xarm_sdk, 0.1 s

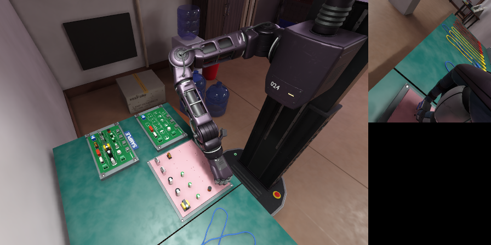R 400 55 29, 0 0 -100, 1 100 0, 3, tips 13 28 104, 13 50 105, 6 36 59, -8 34 53, -18 33 48. Base. Camera 682 225 640, -39 -57 -73, -83 56 1
arm.set_servo_cartesian([399.9, 55.0, 28.8, 179.8, 0.0, 179.2])
arm.set_gripper_position(29)
arm.move_thumb(13.0, 27.8, 104.0)
arm.move_index(13.1, 50.0, 105.2)
arm.move_middle(5.6, 36.3, 59.5)
arm.move_ring(-8.4, 33.8, 52.8)
arm.move_little(-17.7, 32.6, 47.8)
base.move(0.0, 0.0, 0.0)

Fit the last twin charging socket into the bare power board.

arm.set_servo_cartesian([398.8, 32.9, 49.5, 179.8, -0.1, 179.2])
arm.set_gripper_position(3)
arm.move_thumb(13.7, 37.5, 100.9)
arm.move_index(15.3, 39.3, 101.4)
arm.move_middle(5.5, 36.4, 57.1)
arm.move_ring(-8.5, 33.9, 51.3)
arm.move_little(-16.8, 32.6, 46.3)
base.move(-0.1, 0.1, 0.0)
